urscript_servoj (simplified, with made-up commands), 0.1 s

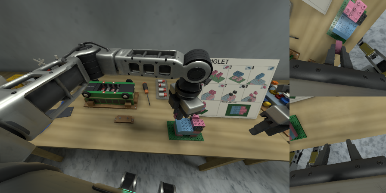R joints 107 83 -109 120 -89 87 26, 350 -360 131, 0 0 -100, 18 -98 0, 46. L joints 86 6 -85 101 85 -92 33, 351 -66 143, 3 -5 -100, -88 -48 0, 15. Torso joints 412. Base. Head 12 46. Camera 118 17 465, 67 15 -72, 21 -98 0
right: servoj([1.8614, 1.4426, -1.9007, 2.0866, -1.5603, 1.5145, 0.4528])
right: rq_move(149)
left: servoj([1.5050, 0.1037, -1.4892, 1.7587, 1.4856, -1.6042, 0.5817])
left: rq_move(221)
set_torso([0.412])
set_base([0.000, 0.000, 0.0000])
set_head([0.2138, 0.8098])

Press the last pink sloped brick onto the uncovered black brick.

right: servoj([1.8606, 1.4429, -1.9013, 2.0862, -1.5604, 1.5129, 0.4520])
left: servoj([1.4968, -0.0677, -1.4990, 1.5846, 1.4711, -1.5827, 0.4049])
left: rq_move(255)
